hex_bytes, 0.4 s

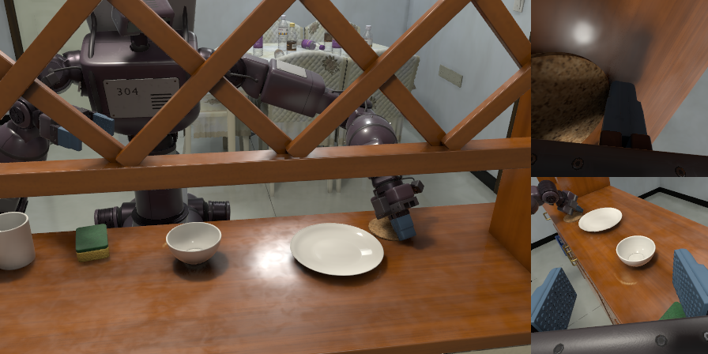R -368 394 1019, 91 16 -39, -39 -3 -92, 94. L 323 611 972, 34 76 -56, 37 -65 -66, 0. Camera 629, 0 44 90, 100 -1 0

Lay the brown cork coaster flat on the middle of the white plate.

8008008008008008000008055C8614800800800FF5
